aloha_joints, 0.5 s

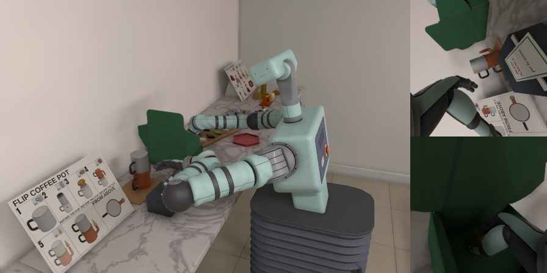R joints 62 48 -41 78 96 -66 24, 634 -169 34, -14 24 -96, 87 49 0, 7, tips 13 29 104, 18 45 105, 3 51 106. L joints 75 70 -72 142 38 -108 65, 515 211 169, 67 59 -45, -70 70 -13, 81, tips 12 13 102, 18 -92 103, 3 -93 104. Torso joints 174. Base. Camera -120 1182 832, 38 -83 -40, -91 -40 -3
[1.305, 1.228, -1.260, 2.476, 0.665, -1.893, 1.133, 1.00, 0.012, 0.013, 0.102, 0.018, -0.092, 0.103, 0.003, -0.093, 0.104, 1.077, 0.840, -0.717, 1.353, 1.671, -1.154, 0.410, 0.08, 0.013, 0.029, 0.104, 0.018, 0.045, 0.105, 0.003, 0.051, 0.106, 0.174, 0.000, 0.000, 0.000]

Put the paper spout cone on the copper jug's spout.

[1.305, 1.228, -1.260, 2.476, 0.665, -1.893, 1.133, 1.00, 0.013, 0.013, 0.102, 0.018, -0.093, 0.102, 0.003, -0.093, 0.104, 1.084, 0.853, -0.714, 1.364, 1.685, -1.169, 0.421, 0.00, 0.013, 0.034, 0.102, 0.017, 0.044, 0.104, 0.004, 0.046, 0.104, 0.174, 0.000, 0.000, 0.000]
